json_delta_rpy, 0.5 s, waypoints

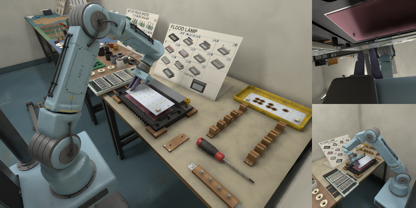R 431 138 77, -73 -2 -68, 0 -100 2, 12. Base. Camera 99 -479 499, 48 63 -61, 78 -63 -3

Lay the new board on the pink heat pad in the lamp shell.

{"arm": {"position": {"x": -2.7, "y": 7.6, "z": -12.9}, "rotation": {"roll": 0.0, "pitch": 2.0, "yaw": -0.1}, "grip": 0.00}, "base": {"forward": 0.0, "left": -0.1, "turn_left": 0.0}}
